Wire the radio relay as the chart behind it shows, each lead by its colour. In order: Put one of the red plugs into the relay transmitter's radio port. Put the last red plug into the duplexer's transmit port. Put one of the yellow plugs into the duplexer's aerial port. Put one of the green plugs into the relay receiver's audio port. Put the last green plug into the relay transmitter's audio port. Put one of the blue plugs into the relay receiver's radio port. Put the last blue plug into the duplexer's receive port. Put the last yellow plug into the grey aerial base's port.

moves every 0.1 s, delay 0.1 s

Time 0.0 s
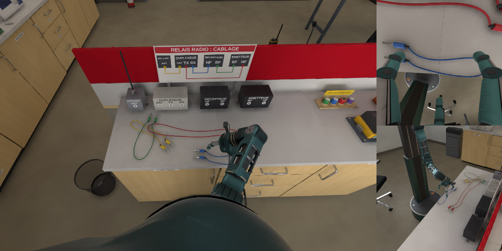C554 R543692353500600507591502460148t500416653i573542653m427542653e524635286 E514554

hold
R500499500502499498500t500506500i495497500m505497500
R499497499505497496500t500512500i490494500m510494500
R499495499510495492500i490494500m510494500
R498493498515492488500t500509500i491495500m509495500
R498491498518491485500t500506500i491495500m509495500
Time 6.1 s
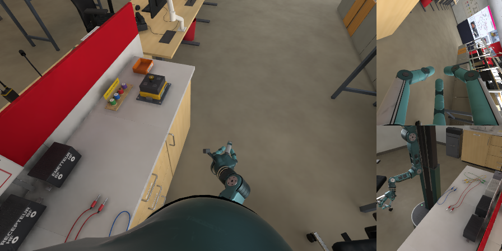C554 R543679353534538586587454486024t500480652i517510652m483510652e500647246 E514554

R498499499
hold
hold
hold
B500500500
E508500
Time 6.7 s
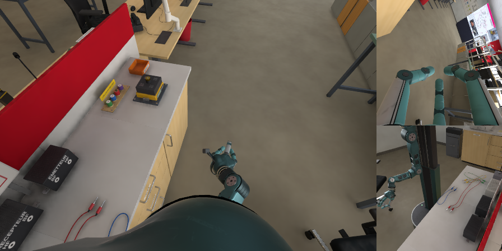C554 R543678353534537586587453485024t500480652i517510652m483510652e500647247 E514554

E530499
E561498
E594497
E622497
E642496
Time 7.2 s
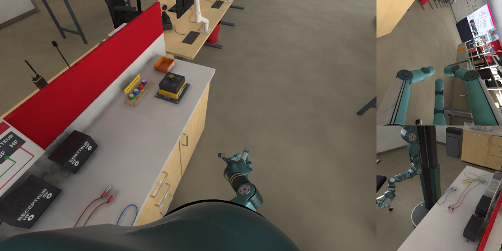C554 R572679337556537574580453463024t500480652i517510652m483510652e503647246 E530554

E652496
E650496
E635496
E611497
E578498
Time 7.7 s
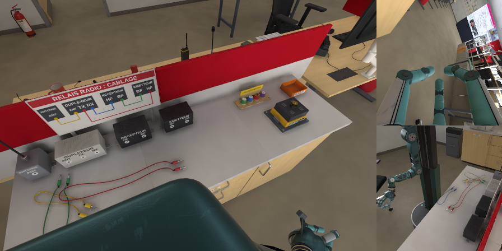C553 R621679257592537514532453417024t500480652i517510652m483510652e508648239 E574552

hold
hold
hold
hold
hold
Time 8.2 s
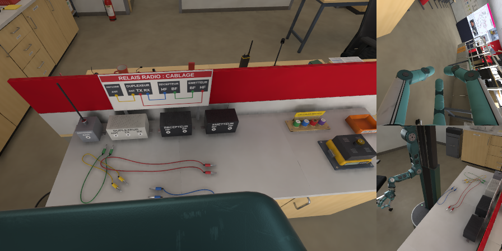C552 R623679231593537495514453413024t500480652i517510652m483510652e509648237 E586552

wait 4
R500499500e500504500
Re500507500
Re500510500
Re500511500
Re501513500
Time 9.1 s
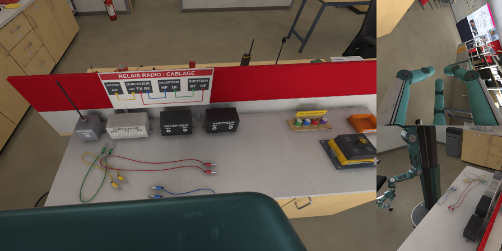C552 R623675231593538495514454413024t500480652i517510652m483510652e509648237 E586552

Re501515500
Re502517500
Re502518499
Re503519499
Re504520499
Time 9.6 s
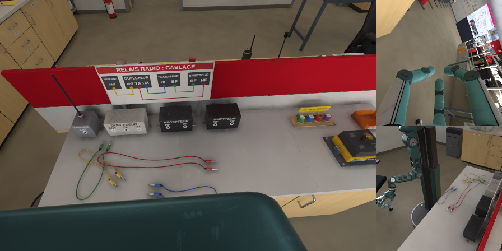C552 R623666231593538495514454413024t500480652i517510652m483510652e510648237 E586552

Re505521499
Re506521498
Re506521498
Re507521498
Re508521498
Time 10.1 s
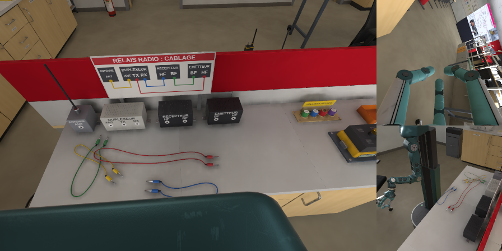C552 R623655231593538495514453413024t500480652i517510652m483510652e513648236 E586552

Re509521497
Re510521497
Re510521497
Re511520497
Re511519497
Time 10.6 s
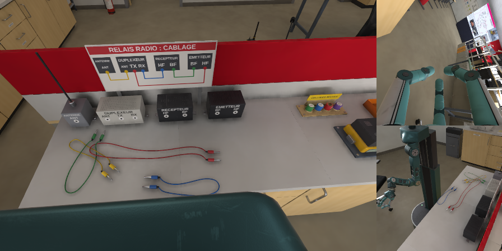C552 R623643231593537495514453413024t500480652i517510652m483510652e518647234 E586552

Re512519496
Re512517497
Re510514497
Re508511498
R500501500e506509498
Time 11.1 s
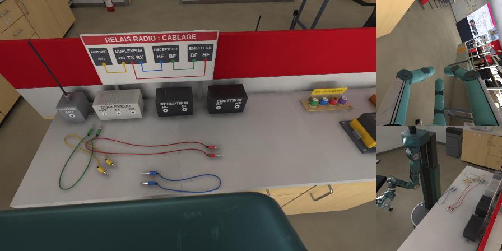C552 R623634231593537495514453413024t500480652i517510652m483510652e523647233 E586552

Re505507499
hold
hold
hold
hold
R499494505
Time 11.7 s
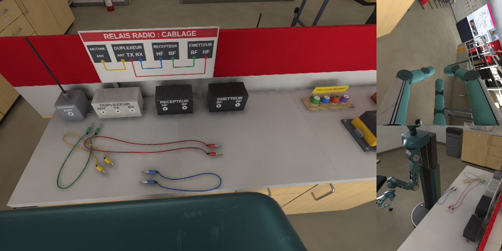C552 R623632231593537495514453413024t500480652i517510652m483510652e525646232 E586552

R497489512500500501500
R494490529500500502500
R491495544500500502500
R488499553500500502500
R487501555500500502500
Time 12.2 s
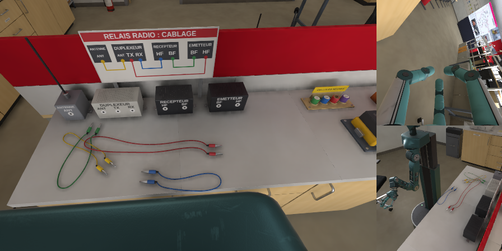C552 R620629245592540495515454413024t500480652i517510652m483510652e525647236 E586552

R488503555500499503500
R488504555501499503500
R488504555501499502500
R488504555500499502500
R487504556500499502500
